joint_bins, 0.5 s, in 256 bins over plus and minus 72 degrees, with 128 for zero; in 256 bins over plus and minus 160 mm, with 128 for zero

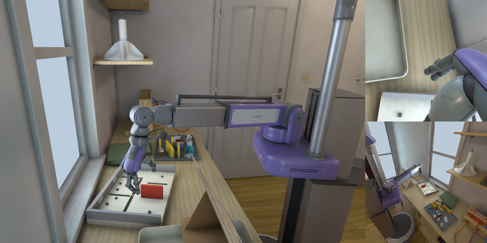R joints -31 95 194 7 -85 -28, 615 375 1027, -23 -36 -91, 45 79 -42, 84, tips 15 -2 122, 23 97 121, 6 98 123, -9 32 78, -19 32 70. Torso joints 692. Base. Camera 426 1068 1471, 8 -95 -30, -100 -9 1

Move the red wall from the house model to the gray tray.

147 121 82 154 141 78 134 128 138 128 128 115 128 128 115 128 128 128 128 128 128 128 128 128 128 128
